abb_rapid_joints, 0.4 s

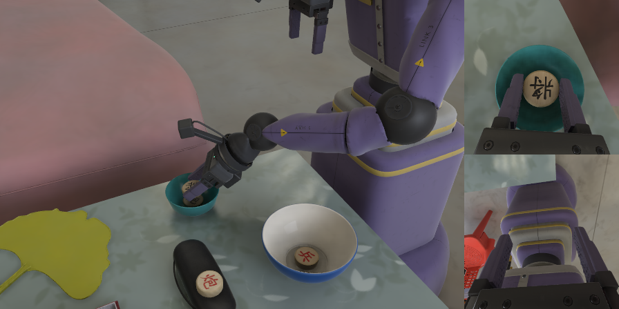R joints 83 18 -69 144 87 -115 122, 226 -27 272, 0 0 -100, 0 -100 0, 68. L joints 51 24 -72 78 15 -34 -140, 477 20 53, 61 -36 -71, -51 -86 0, 38. Torso joints 123. Camera 666 629 599, -32 -73 -60, -91 42 -2
T_ROB_R: MoveAbsJ [82.6,17.6,-69.5,143.9,87.3,-115.1,121.7], vmax, fine, tool0;
T_ROB_R: g_MoveTo 68.0;
T_ROB_L: MoveAbsJ [51.0,24.1,-71.6,78.0,14.9,-34.3,-139.9], vmax, fine, tool0;
T_ROB_L: g_MoveTo 38.5;
Set_torso [123.0];

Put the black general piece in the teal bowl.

T_ROB_L: MoveAbsJ [50.8,20.7,-72.1,70.6,14.2,-29.9,-140.3], vmax, fine, tool0;
T_ROB_L: g_MoveTo 28.6;
